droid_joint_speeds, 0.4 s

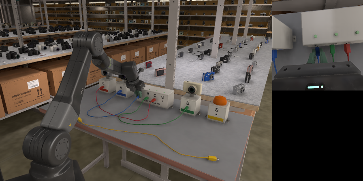R joints -43 52 62 -9 42 20, 644 423 57, 38 21 -90, 48 -88 0, 13. Torso joints 403. Base. Camera 42 -687 570, 43 83 -35, 89 -46 0

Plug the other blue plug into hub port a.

[0.00, 0.00, 0.00, 0.00, -0.03, -0.02, 1.00, 0.000, 0.000, 0.000, 0.000]
